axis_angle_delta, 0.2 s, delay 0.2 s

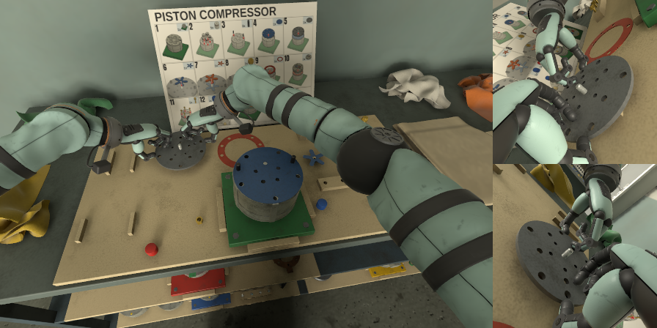R 627 115 32, 0 23 -97, 0 97 23, 13, tips 14 21 91, 14 56 92, 5 36 63. L 594 206 31, 14 -17 -97, -63 74 -22, 13, tips 14 -21 91, 15 -56 92, 5 -36 62. Base. Head -1 37. Camera 208 0 459, 62 -1 -78, -2 -100 1

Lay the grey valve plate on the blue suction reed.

right position: -0.3 -0.1 1.1; gripper: 0.0; thumb: 0.2 0.5 -0.3; index: -0.1 0.1 0.0; middle: 0.0 -0.1 0.0
left position: -0.1 -0.4 1.1; rotation: -0.82 0.30 0.49 0.1; gripper: 0.0; thumb: 0.2 -0.5 -0.3; index: -0.1 0.0 0.0; middle: 0.0 0.0 0.0
base: 0.0 0.0 0.0
